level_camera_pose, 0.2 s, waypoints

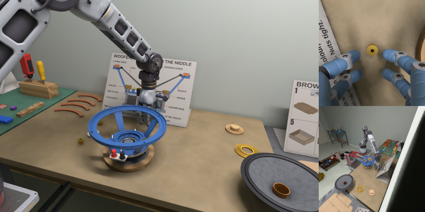R -28 442 746, 0 100 0, -43 0 -90, 34, tips 18 -25 147, 18 25 147, -18 25 147, -18 -25 147. Base. Camera 488, 2 45 89, 100 -5 0
R493611437500600500457500410034t500500500i500500500m500500500r500500500 B500500500

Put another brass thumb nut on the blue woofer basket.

R493614436500600500457500410035
